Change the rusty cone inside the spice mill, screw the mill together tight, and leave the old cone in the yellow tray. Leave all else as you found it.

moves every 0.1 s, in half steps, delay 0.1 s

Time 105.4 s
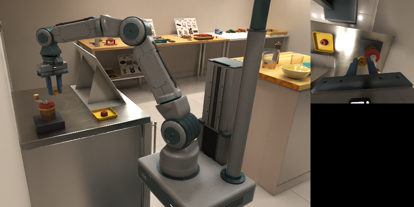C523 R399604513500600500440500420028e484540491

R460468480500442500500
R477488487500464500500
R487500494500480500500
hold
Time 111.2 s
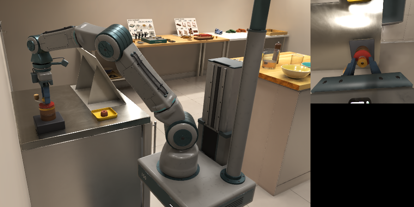C523 R393614510500600500551500414039e470545467

R500498500500456500500
R500500500501416498500
R502500501500394500500
R500498500500388500500
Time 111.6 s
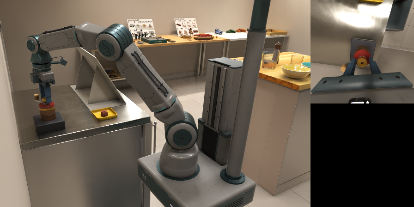C523 R393614510500600500580500440039e471544469

R500498500500388500500
R500500500502388501500
R500500500502388501500
R500498500500388500500
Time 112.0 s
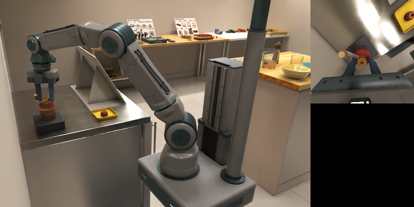C523 R393614510500600500600500504039e472543472

R500498500501388498500
R500500500501388498500
R500500500500388500500
R500500500500388500500
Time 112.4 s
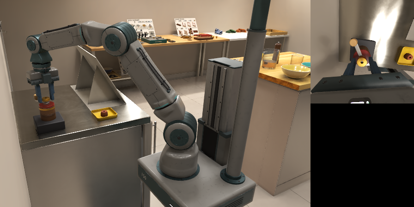C523 R393614510500600500567500574039e474543476

R500500500502388501500
R501500498502388501500
R500498500502388501500
R499500502501388498500
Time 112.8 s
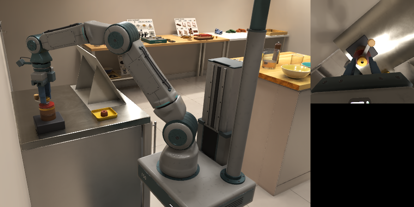C523 R393614510500600500485500599039e476542480

R500500500501388498500
R500500500501388498500
R500498500502388501500e509498526
R500500500502388501500
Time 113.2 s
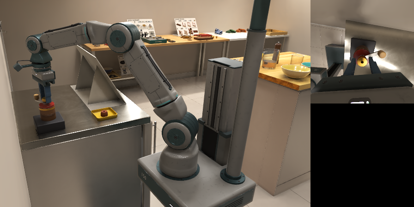C523 R393614510500600500426500567039e476543483

R502500501500388500500
R501500498501388498500
R500500500500388500500
R500500500500386500500
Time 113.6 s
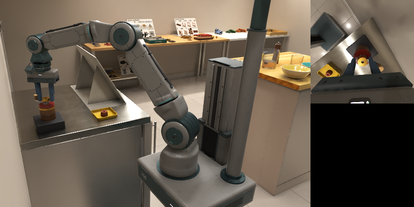C523 R393614510500600500401500485039e478543489

R500500500502388501500
R498498499502396501500
R500500500500432500500
R501500502500472500500
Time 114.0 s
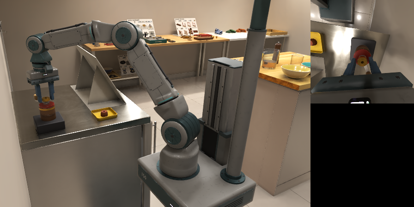C523 R393614510500600500433500426039e479543492

hold
R499498498500500500461
hold
R500500500
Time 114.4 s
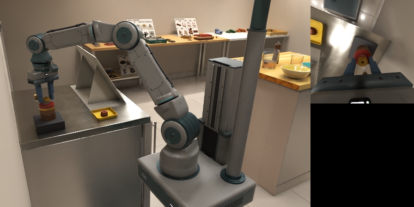C523 R393614510500600500443500418029e479544493

hold
hold
hold
R500500500500546500500
R502500501500592500500
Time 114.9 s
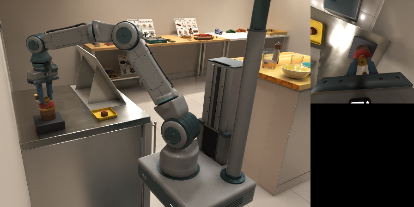C523 R393614510500600500441500419029e479543493

R502502501500618500500
R502502501498618501500
R502502501498618501500
R502500501499618502500
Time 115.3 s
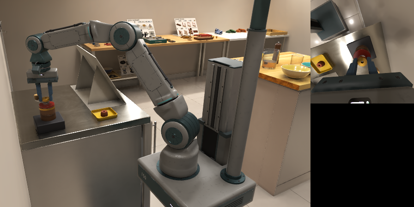C523 R393614510500600500401500486029e478543488

R502500501500620500500
R502502501500620500500
R502502501500618500500
R502502501500618500500
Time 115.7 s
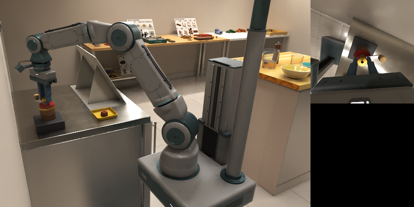C523 R393614510500600500430500572029e476542483

R502502501499620502500
R502502501498620501500
R502502501498618499500
R502502501498618499500
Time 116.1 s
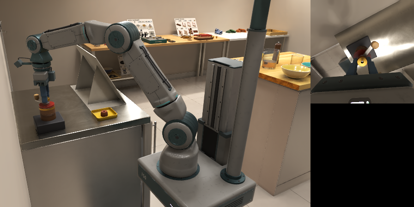C523 R393614510500600500506500600028e475542479

R502502501498618499500
R502502501498618499500e495502488
R502502501498618499500
R502502501498620499500
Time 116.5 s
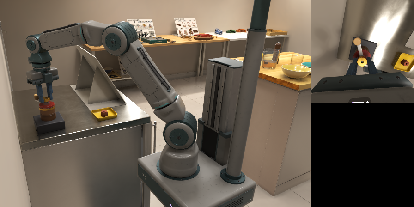C523 R393614510500600500571500571028e474542476

R502502501499620502500
R502502501499618502500
R502502501500618500500
R502502501500618500500
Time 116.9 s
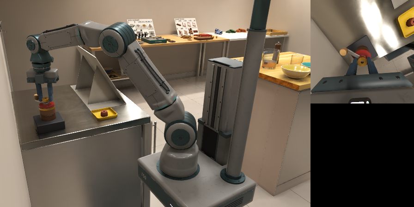C523 R393614510500600500599500485028e472543471

R502502501500618500500
R502502501500618500500
R502502501500620500500
R502502501500612500500
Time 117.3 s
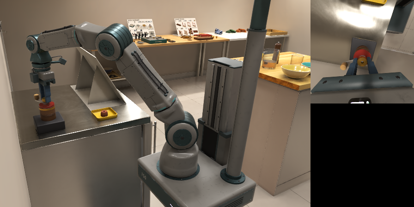C523 R393614510500600500555500417028e469544467

R502502501500572500500
R501502502500530500500
hold
hold
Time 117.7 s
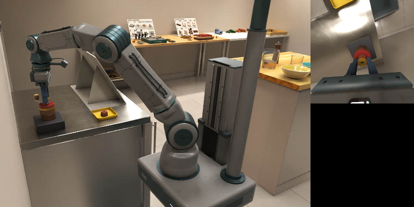C523 R393614510500600500525500403028e468545465

R502502501500498500511
hold
hold
R500500500
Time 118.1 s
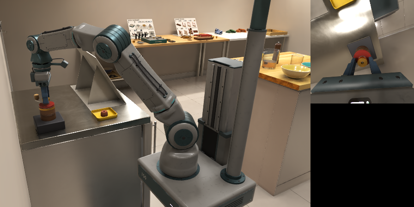C523 R393614510500600500525500403039e469545465

R500500500500492500500
R500500500500456500500
R500500500500416500500
R500500500500392500500
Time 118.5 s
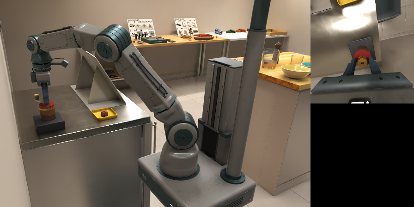C523 R393614510500600500544500410039e469545465

R500500500500388500500
R500498500500388500500
R500498500500388500500
R500498500502388501500
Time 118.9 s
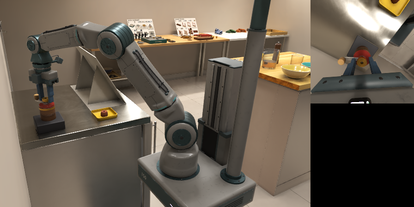C523 R393614510500600500597500477039e471543471

R498500499502388501500
R500500500501388498500
R500500500501388498500
R500500500500388500500
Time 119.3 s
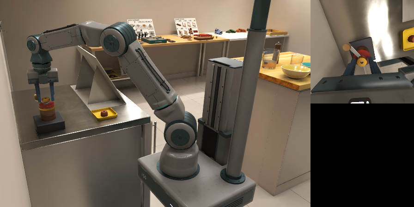C523 R393614510500600500585500553039e473543474

R500500500500388500500
R500498500500388500500
R500500500502388499500
R500500500502388501500
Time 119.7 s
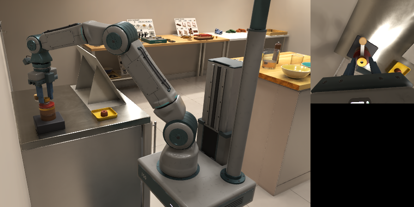C523 R393614510500600500532500595039e474542477

R501500498500388500500
R500500500501388498500e509500526
R500500500502388499500
R500500500500388500500
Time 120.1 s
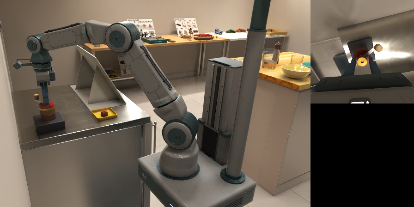C523 R393614510500600500447500585039e476542483

R500500500500388500500
R500500500500388500500
R500500500502388501500
R500500500502388501500
